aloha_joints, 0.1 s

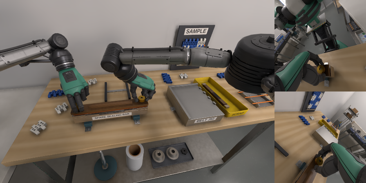R joints 106 23 -101 91 76 -113 143, 516 -122 949, 0 0 -100, 18 -98 0, 26, tips 15 24 125, 24 65 126, 5 65 126, -10 43 56, -22 42 51. L joints 99 25 -93 58 124 -107 -117, 518 130 946, 1 0 -100, 91 42 1, 26, tips 14 -25 124, 24 -66 125, 6 -66 126, -10 -43 56, -22 -42 51. Torso joints 231. Base. Head -12 31. Camera 149 -19 1293, 76 -17 -63, -20 -98 3
[1.726, 0.431, -1.625, 1.014, 2.166, -1.860, -2.050, 0.27, 0.014, -0.025, 0.124, 0.024, -0.066, 0.125, 0.006, -0.066, 0.126, -0.010, -0.043, 0.056, -0.022, -0.042, 0.051, 1.850, 0.399, -1.754, 1.584, 1.330, -1.980, 2.503, 0.27, 0.015, 0.024, 0.125, 0.024, 0.065, 0.126, 0.005, 0.065, 0.126, -0.010, 0.043, 0.056, -0.022, 0.042, 0.051, 0.231, 0.000, 0.000, 0.000, -0.202, 0.549]

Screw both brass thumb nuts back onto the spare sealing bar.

[1.725, 0.448, -1.625, 1.027, 2.174, -1.843, -2.003, 0.33, 0.015, -0.021, 0.124, 0.024, -0.071, 0.126, 0.006, -0.071, 0.125, -0.010, -0.043, 0.058, -0.022, -0.041, 0.052, 1.887, 0.403, -1.795, 1.612, 1.345, -1.937, 2.476, 0.33, 0.015, 0.019, 0.124, 0.024, 0.071, 0.125, 0.005, 0.071, 0.126, -0.010, 0.043, 0.058, -0.021, 0.041, 0.051, 0.232, 0.000, 0.000, 0.000, -0.201, 0.549]
